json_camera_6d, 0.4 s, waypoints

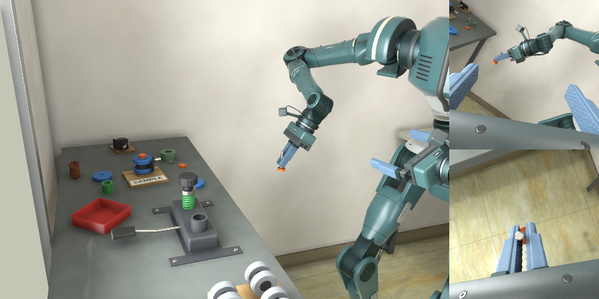R 177 39 1283, -52 83 19, -23 -35 91, 7. L 373 -1 904, -43 -27 86, 81 -53 24, 110. Base. Camera 574, 1 -93 -36
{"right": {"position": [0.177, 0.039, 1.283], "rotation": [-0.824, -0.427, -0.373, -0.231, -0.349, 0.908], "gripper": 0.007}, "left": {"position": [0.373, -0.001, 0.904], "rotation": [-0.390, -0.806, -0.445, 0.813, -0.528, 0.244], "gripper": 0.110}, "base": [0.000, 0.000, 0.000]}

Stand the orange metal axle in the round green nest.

{"right": {"position": [0.176, 0.039, 1.282], "rotation": [-0.824, -0.426, -0.373, -0.231, -0.348, 0.908], "gripper": 0.000}, "left": {"position": [0.373, -0.001, 0.904], "rotation": [-0.391, -0.806, -0.445, 0.813, -0.529, 0.244], "gripper": 0.110}, "base": [0.048, -0.020, -0.057]}
